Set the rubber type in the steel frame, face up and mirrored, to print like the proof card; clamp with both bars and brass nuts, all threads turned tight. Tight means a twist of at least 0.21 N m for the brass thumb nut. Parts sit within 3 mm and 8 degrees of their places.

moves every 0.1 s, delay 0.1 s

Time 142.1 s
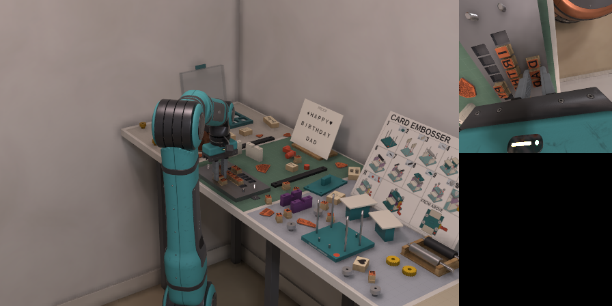C524 R494762795500600500418500443020

R498501500
R498501499
R498501498
R499501497
R500501498
R500501499
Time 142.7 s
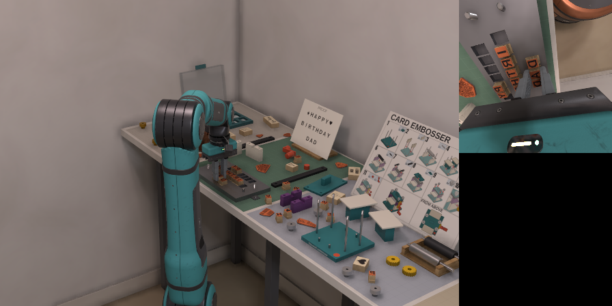C524 R493762795500600500418501443019

R500502499
R500503499
R500504499
R500505499
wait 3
R500503499
R500502499
R501501498
R502501497
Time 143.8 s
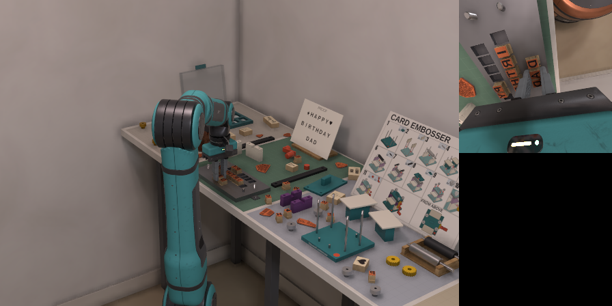C524 R493762795500600500418500443019

R503501497
R502501499
R501501501
R499501503
R498501503
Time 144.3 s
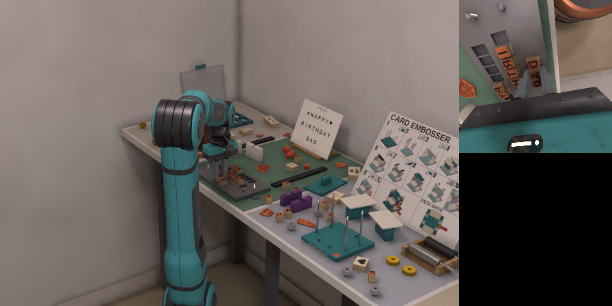C524 R494762795500600500418500443020

R497501502
R497501500
R497501499
R498501497
R499501495
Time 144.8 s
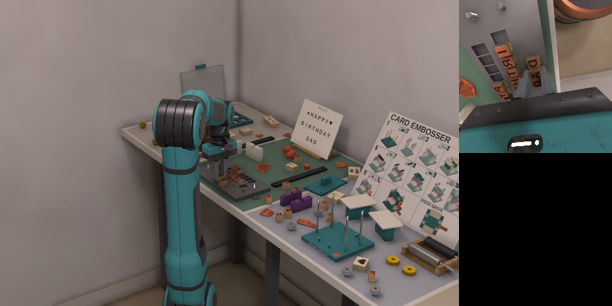C524 R493762795501600500418500443020

R500501497
R501501499
R500502499
R500503499
R500504499
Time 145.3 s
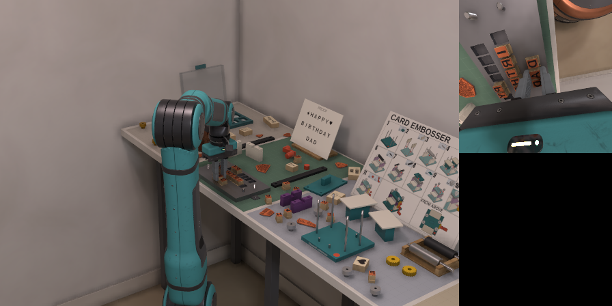C524 R493762795500600500418500443020

R500505499
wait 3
R500488499
R498471502
R488453512
R478449524
R469475534
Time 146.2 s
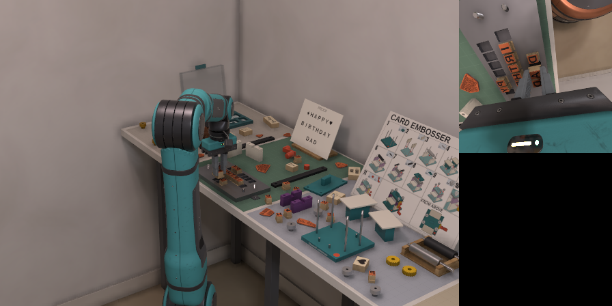C524 R493755796500600500418500443020

R467506537
R474529528
R484534516
R493528505
R498520501
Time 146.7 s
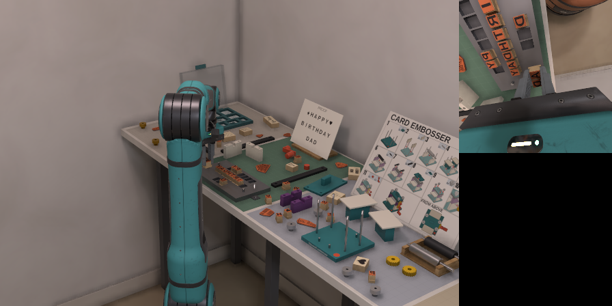C524 R482755808501600500418500443020

R499513499
R500508499
hold
hold
hold
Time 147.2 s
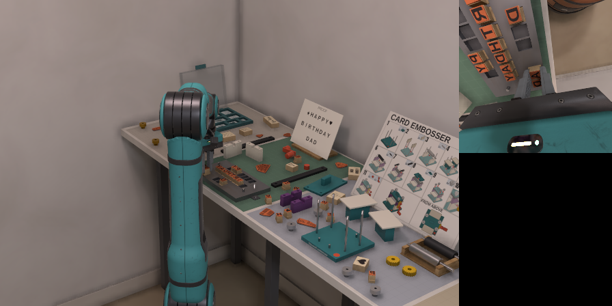C524 R481761808500600500418500443020

R500502499500500500510
R500502499500500500508
hold
R500499499
hold
